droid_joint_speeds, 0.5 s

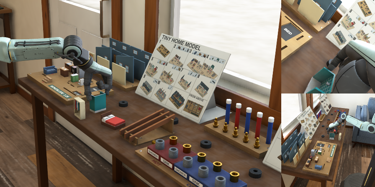R joints -28 1 93 26 -65 -44, 455 307 56, 1 2 -100, 39 92 2, 45, tips 19 12 149, 19 101 150, 8 52 90, -13 48 79. Torso joints 785. Base. Camera 1340 -1194 721, -39 85 -36, 91 42 2

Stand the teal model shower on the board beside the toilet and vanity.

[0.00, 0.00, 0.00, 0.00, 0.00, 0.00, 0.71, 0.002, 0.006, 0.000, 0.000, -0.011, 0.000, 0.000, 0.000, 0.000, 0.000, 0.000, 0.000, 0.000, 0.000, 0.000, 0.000]
